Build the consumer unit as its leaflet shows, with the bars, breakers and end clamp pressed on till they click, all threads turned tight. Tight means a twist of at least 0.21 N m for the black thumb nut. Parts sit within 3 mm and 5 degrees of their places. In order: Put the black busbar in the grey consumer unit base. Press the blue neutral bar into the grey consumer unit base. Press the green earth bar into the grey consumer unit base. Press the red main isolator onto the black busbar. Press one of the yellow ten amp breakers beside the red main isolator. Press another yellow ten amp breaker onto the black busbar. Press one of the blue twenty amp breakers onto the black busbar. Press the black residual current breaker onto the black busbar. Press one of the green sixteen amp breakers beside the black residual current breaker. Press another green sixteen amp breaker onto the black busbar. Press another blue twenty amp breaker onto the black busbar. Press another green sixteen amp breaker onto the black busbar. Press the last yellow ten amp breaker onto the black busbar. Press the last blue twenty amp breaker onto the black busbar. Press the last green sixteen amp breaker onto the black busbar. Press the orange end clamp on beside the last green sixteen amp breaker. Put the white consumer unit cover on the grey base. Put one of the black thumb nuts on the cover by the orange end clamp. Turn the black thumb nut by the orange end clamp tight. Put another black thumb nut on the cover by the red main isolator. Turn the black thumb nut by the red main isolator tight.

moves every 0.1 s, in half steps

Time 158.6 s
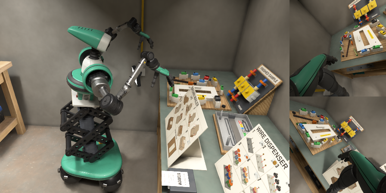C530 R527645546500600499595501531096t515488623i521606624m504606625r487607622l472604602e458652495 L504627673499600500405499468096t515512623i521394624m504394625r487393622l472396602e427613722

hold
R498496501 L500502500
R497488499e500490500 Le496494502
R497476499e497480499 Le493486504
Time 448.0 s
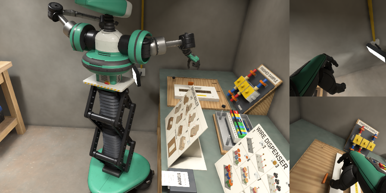C530 R604663663504599513596500471038t515511625i515583626m506544574r490540566l479539559e568588584 L423625695500600500518500402038t515490624i516417626m507456574r490459566l479461559e348558640

hold
hold
hold
hold
hold
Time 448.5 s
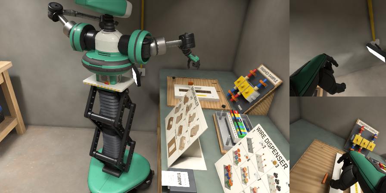C530 R604662663504599513596500471038t515511625i515583626m506544574r490540566l479539559e568588583 L423625695500600500518500402038t515490624i516417626m507456574r490459566l479461559e349557640

R497530499
R495562498
R493598499
R496610500e484550531
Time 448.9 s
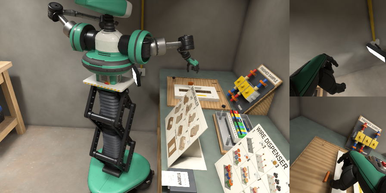C530 R603673663504599513596500471038t515511625i515583626m506544574r490540566l479539559e567593586 L423625695500600500518500402038t515490624i516417626m507456574r490459566l479461559e349557640

R496602500e482546527
R497574499e485534519
R499538498e492518511
hold
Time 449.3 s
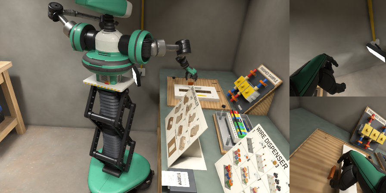C530 R602690663504599513596500471038t515511625i515583626m506544574r490540566l479539559e564601590 L423625695500600500518500402038t515490624i516417626m507456574r490459566l479461559e349558640

hold
hold
hold
hold
R500514500
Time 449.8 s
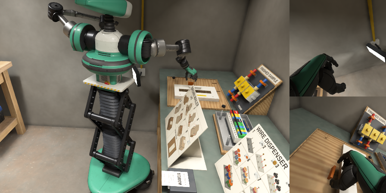C530 R602690663504599513596500471038t515511625i515583626m506544574r490540566l479539559e564600590 L423625695500600500518500402038t515490624i516417626m507456574r490459566l479461559e348558640

R502526499
R501532497
R501526497
R500516500
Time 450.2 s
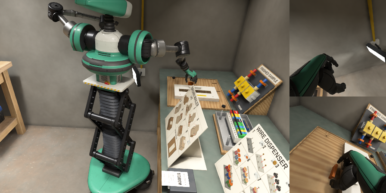C530 R603695663504599513596500471038t515511625i515583626m506544574r490540566l479539559e562604592 L423625695500600500518500402038t515490624i516417626m507456574r490459566l479461559e348558640

R498506501
hold
hold
Rt500502500
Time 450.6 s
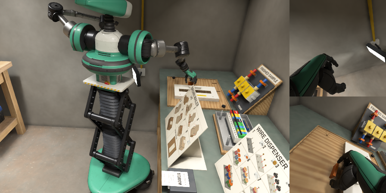C530 R603696663504599513596500471038t515511625i515583626m506544574r490540566l479539559e562604592 L423625695500600500518500402038t515490624i516417626m507456574r490459566l479461559e348558640

Rt500508500i500494500
Rt500510500i500490500
Rt500504500i500490500
Rt500503500
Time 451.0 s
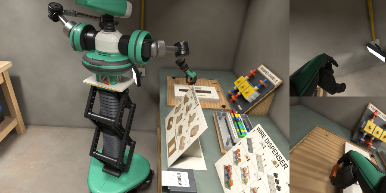C530 R603696663504599513596500471027t515517625i515575626m506544574r490540566l479539559e562604592 L423625695500600500518500402038t515490624i516417626m507456574r490459566l479461559e348558640

Rt501507499i501491498
Rt502524494i503477493m500500497r500500498l500500498
Rt504537488i505465487r500500497
Rt503534489i504468489m500500497l501500497
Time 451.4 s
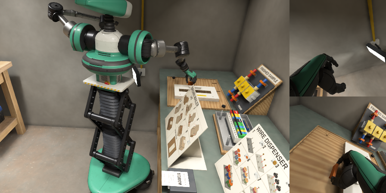C530 R603696663504599513596500471024t515520624i518573625m506544572r490540564l479539558e562604592 L423625695500600500518500402038t515490624i516417626m507456574r490459566l479461559e348558640

Rm500500497r500500497
Rt503530491i501470490m500500497r500500497l501501497
Rt503526493i504474493m500500497
R500496500t501519496i503481496m500500497r500500497l500500498
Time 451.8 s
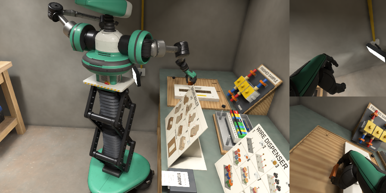C530 R603696663504599513596500471024t516520624i515573625m506544568r490540561l479540554e562604592 L423625695500600500518500402038t515490624i516417626m507456574r490459566l479461559e348558640

R500478500t500514497i502486497m500500497l500500498
R502450499t500510498i501489498m500500497r500501497l500500498
R503416496t500507499i501491499m500500497l500501498
R506392490500498500500t500508499e527442464
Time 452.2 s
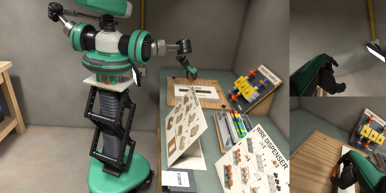C530 R603684662504599514596500471026t515518624i515574626m506544564r490541558l479540552e565600589 L423625695500600500518500402038t515490624i516417626m507456574r490459566l479461559e348558640

R513378482500496500500t501514498i502487498m500501499r499501499l500501499e527432448
R522380469502494499500t501519496i502483496m500501499l500501499
R542416441502488499500t501517497i502484497r499501499
R562454415504482500500t501515497i502485497r500501499
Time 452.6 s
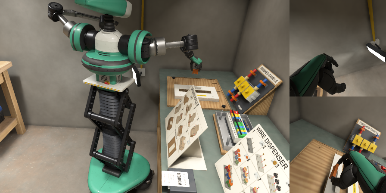C530 R609664654504599515598499478025t515519624i515573626m506545563r490542557l478541551e571588575 L423625695500600500518500402038t515490624i516417626m507456574r490459566l479461559e349557640

R577486396504478500500t500514497i502486497r500502499
R579496390504478500500i502487497
R577500391504478500500i502486497
R573500396506480499500t502517497i502484497
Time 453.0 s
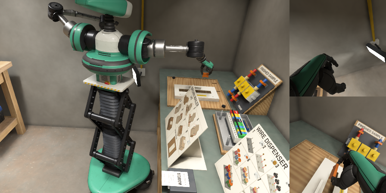C530 R624662632501598519600500493026t514519624i516573625m506545563r490543556l478542551e574590550 L423625695500600500518500402038t515490624i516417626m507456574r490459566l479461559e348558640

R558500416505484497500t502522495i502479495
R542500441504488498500t502523495i502478494
R521500471
R508500489t502521496i503479495
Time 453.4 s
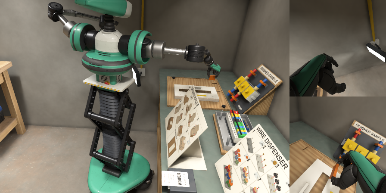C530 R632662622500598522600500501025t515519624i515573625m506545563r490543556l478542551e572592537 L423625695500600500518500402038t515490624i516417626m507456574r490459566l479461559e348558640

hold
Rt502519496i502481496
Rt502517496i501483496
Rt502516497i501484497 B497499499
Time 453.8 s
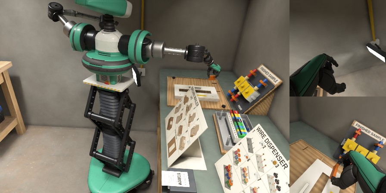C530 R632662622500598522600500500025t515519624i515573625m506545563r490543556l478542551e572592537 L423625695500600500518500402038t515490624i516417626m507456574r490459566l479461559e349558640

Rt501515497i502485497 B493496498
Rt501514497 B487493497
Rt501514498i502486497 B481490496
B475488495
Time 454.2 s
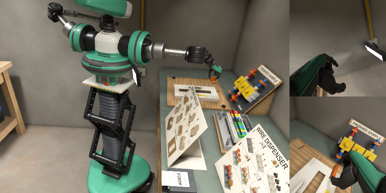C530 R632663614500598521600500499026t515519624i515573626m506545563r490543556l478542551e572592531 L425625689500600499517499401038t515490624i516417626m507456574r490459566l479461559e349558636

Rt501517497i502484497 B470485494
Rt501518496i502483496 B465483493
B461481491
Rt501516497i502484497 B458479490
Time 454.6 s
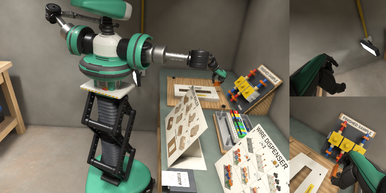C530 R634663594501598522600500497025t515519624i515573625m506545563r490543556l478542551e571592513 L428625673500600500515500401038t515490624i516417626m507456574r490459566l479461559e351557622

B454477490
B451476490
B448475489
B447474488
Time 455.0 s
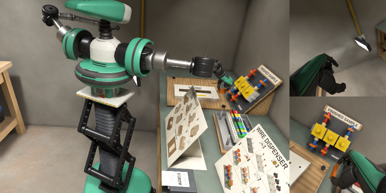C530 R635663566502598522600500494025t515519624i515574626m506545563r490543556l478542551e570592488 L432625651500600500512500401038t515490624i516417626m507456574r490459566l479461559e353557604

Rt500515497i501485496 B445473487
Ri501485497 B445473487
Rt501514498 B445473488
Rt501517496i502483496 B445473488
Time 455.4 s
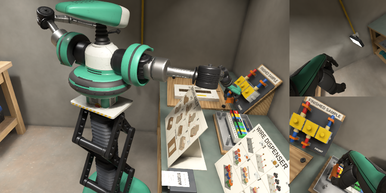C530 R635663534502598522600500490025t515519624i515573625m506545563r490543556l478542551e568592458 L435625627500600500508500400038t515490624i516417626m507456574r490459566l479461559e355557582

Rt501518496 B446474488
B448475489
B451476490
Rt502519496i503482496 B454477490
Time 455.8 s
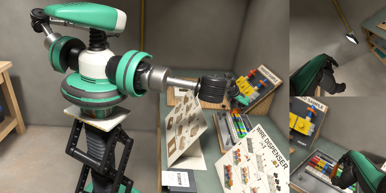C530 R635662504503598522599500487025t515519624i514573625m506545563r490543556l478542551e565592431 L437624603500600500505500400038t515490624i516417626m507456574r490459566l479461559e356557561

B457479490
B461481491
Rt501520496i502481496 B465483492
Ri502480495 B470485493
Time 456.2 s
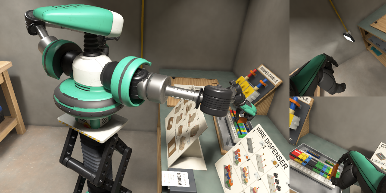C530 R634662482504598522599500485025t515519624i515573626m506545563r490543556l478542551e561592410 L439624586500600500502500400038t515490624i516417626m507456574r490459566l479461559e357557545

B475488495
B481491496
Rt502519496i502481495 B487493497
B492496498
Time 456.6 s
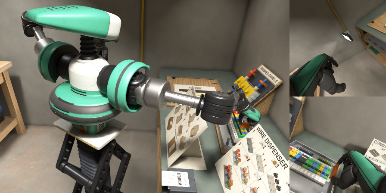C530 R633662472504598522599500484025t515519624i515573625m506545563r490543556l478542551e560592399 L439624578500600500501500400038t515490624i516417626m507456574r490459566l479461559e357557537

Rt502517496i502483496
hold
Rt501520496i502481496
Rt502522495i503480495
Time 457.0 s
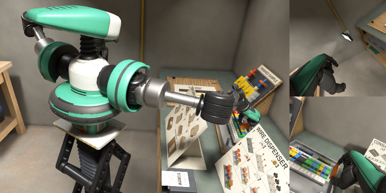C530 R633662473504598521599500484025t515519624i515573625m506545563r490543556l478542551e559592398 L439625579500600500501500400038t515490624i516417626m507456574r490459566l479461559e356557537

Ri503479495
Ri503480495
Ri502479495
hold
